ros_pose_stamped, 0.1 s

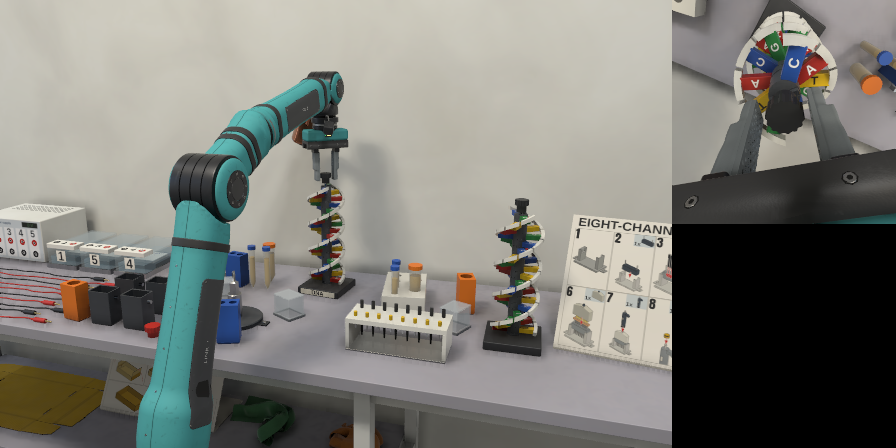R 762 164 317, 0 -1 -100, -83 55 0, 37. Base. Camera -493 -777 590, 78 57 -25, 58 -81 -1
pose: {position: {x: 0.7615, y: 0.1635, z: 0.3174}, orientation: {x: 0.472, y: -0.881, z: 0.003, w: 0.001}}
gripper: {position: 0.0368}
base: {forward: 0.0000, left: 0.0000, turn_left: 0.000}

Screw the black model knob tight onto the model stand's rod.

pose: {position: {x: 0.7605, y: 0.1634, z: 0.3174}, orientation: {x: 0.703, y: -0.711, z: -0.001, w: 0.002}}
base: {forward: 0.0001, left: 0.0001, turn_left: 0.000}
